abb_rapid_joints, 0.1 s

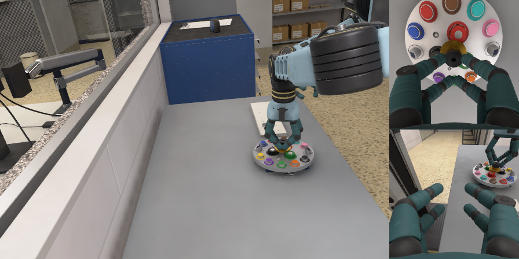R joints -56 51 28 116 130 -86 -19, 215 -250 110, -9 96 -27, 100 9 0, 30, tips 19 -23 131, 19 23 131, -19 23 131, -19 -23 131. L joints 88 19 -108 108 -98 73 -107, 362 6 67, 0 0 -100, -95 31 0, 19, tips 18 17 131, 19 -18 131, -19 -6 128, -19 7 128. Torso joints 657. Base. Camera 540 767 531, 7 -88 -46, -99 -2 -11
T_ROB_R: MoveAbsJ [-56.1,51.3,28.1,115.6,129.6,-85.8,-18.6], vmax, fine, tool0;
T_ROB_R: g_MoveTo 29.7;
T_ROB_R: Set_thumb [18.6,-23.0,131.3];
T_ROB_R: Set_index [18.6,22.9,131.3];
T_ROB_R: Set_middle [-18.6,23.3,130.9];
T_ROB_R: Set_ring [-18.6,-23.4,131.2];
T_ROB_L: MoveAbsJ [88.2,18.8,-107.5,108.5,-97.7,73.3,-106.8], vmax, fine, tool0;
T_ROB_L: g_MoveTo 18.7;
T_ROB_L: Set_thumb [18.5,16.6,131.1];
T_ROB_L: Set_index [18.6,-18.3,131.3];
T_ROB_L: Set_middle [-18.6,-6.0,127.7];
T_ROB_L: Set_ring [-18.6,6.5,127.8];
Set_torso [657.4];
Set_base [0.0,0.0,0.0];

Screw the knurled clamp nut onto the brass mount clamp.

T_ROB_R: g_MoveTo 29.3;
T_ROB_R: Set_thumb [18.6,-22.6,131.5];
T_ROB_R: Set_index [18.6,22.6,131.3];
T_ROB_R: Set_middle [-18.6,23.2,130.8];
T_ROB_R: Set_ring [-18.6,-23.0,131.1];
T_ROB_L: MoveAbsJ [88.9,17.1,-108.1,105.6,-96.1,72.5,-142.2], vmax, fine, tool0;
T_ROB_L: g_MoveTo 3.5;
T_ROB_L: Set_thumb [18.5,6.6,127.1];
T_ROB_L: Set_index [18.6,-1.3,124.3];
T_ROB_L: Set_middle [-18.6,-1.8,125.5];
T_ROB_L: Set_ring [-18.6,2.3,125.6];
Set_base [-0.1,0.0,0.0];
